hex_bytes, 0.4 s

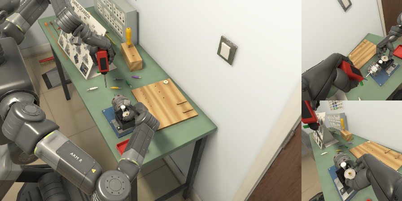R -79 901 772, -61 74 28, 41 0 91, 17, tips 16 24 125, 15 69 125, 7 45 63, -10 43 56, -22 42 51. L -182 708 898, 0 100 -1, -96 0 -26, 36, tips 15 -20 124, 22 -70 125, 5 -71 125, -13 -68 121, -27 -67 109. Base. Camera 992, 2 72 69, 100 -3 0

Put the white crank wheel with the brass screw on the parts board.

8327FD7CE800800800FA780080080080080080080080080080080080080080080051893F7FB80880871EC90800800800800800800800800800800800800800800800800800800
